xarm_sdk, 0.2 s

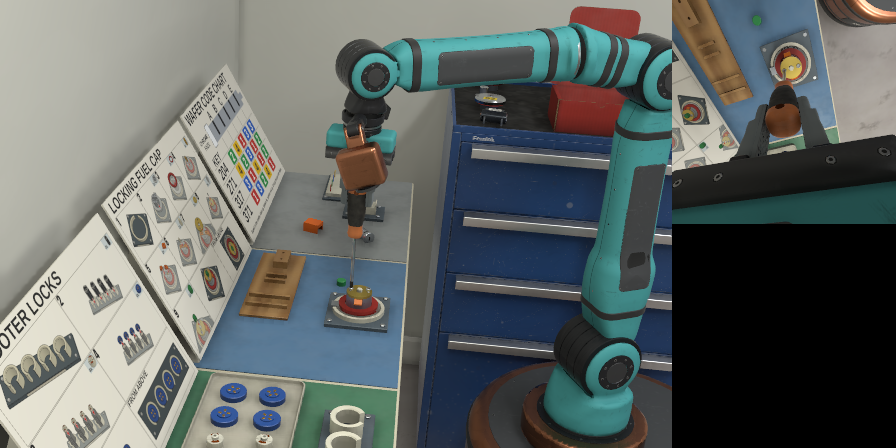R 605 77 1030, 0 -1 -100, -94 35 0, 31. Camera 905 1481 1627, -17 -90 -41, -99 16 5
arm.set_servo_cartesian([604.8, 77.3, 1030.0, -179.8, -0.6, -110.6])
arm.set_gripper_position(241)

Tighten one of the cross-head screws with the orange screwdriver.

arm.set_servo_cartesian([605.1, 76.2, 1027.9, -179.9, -0.6, -146.6])
arm.set_gripper_position(167)
